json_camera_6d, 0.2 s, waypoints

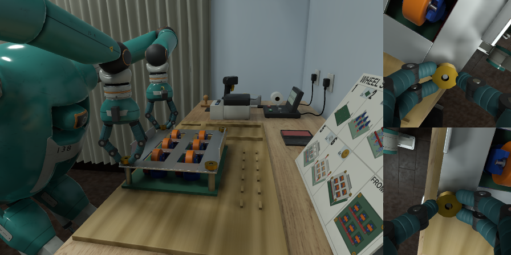R -162 72 609, 3 96 28, 100 -3 1, 18, tips 0 -18 144, 12 17 145, -12 17 145. L -103 -10 871, 4 96 29, -96 12 -26, 19, tips 0 18 145, 12 -19 146, -12 -17 146. Base. Camera 1083, -4 -96 -29
{"right": {"position": [-0.162, 0.072, 0.609], "rotation": [-0.017, -0.284, 0.959, 0.999, -0.033, 0.008], "gripper": 0.018, "thumb": [0.000, -0.018, 0.144], "index": [0.012, 0.017, 0.145], "middle": [-0.012, 0.017, 0.145]}, "left": {"position": [-0.103, -0.010, 0.871], "rotation": [0.280, 0.264, -0.923, -0.959, 0.120, -0.256], "gripper": 0.019, "thumb": [0.000, 0.018, 0.145], "index": [0.012, -0.019, 0.146], "middle": [-0.012, -0.017, 0.146]}, "base": [0.000, 0.000, 0.000]}

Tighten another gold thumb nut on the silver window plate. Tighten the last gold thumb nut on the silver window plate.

{"right": {"position": [-0.160, 0.070, 0.611], "rotation": [0.485, -0.266, 0.833, 0.874, 0.117, -0.471], "gripper": 0.003, "thumb": [0.000, 0.007, 0.131], "index": [0.012, 0.000, 0.138], "middle": [-0.012, -0.001, 0.138]}, "left": {"position": [-0.102, -0.010, 0.871], "rotation": [-0.237, 0.286, -0.928, -0.971, -0.029, 0.239], "gripper": 0.004, "thumb": [0.000, -0.003, 0.136], "index": [0.012, -0.002, 0.139], "middle": [-0.012, -0.002, 0.140]}, "base": [0.000, 0.000, 0.000]}
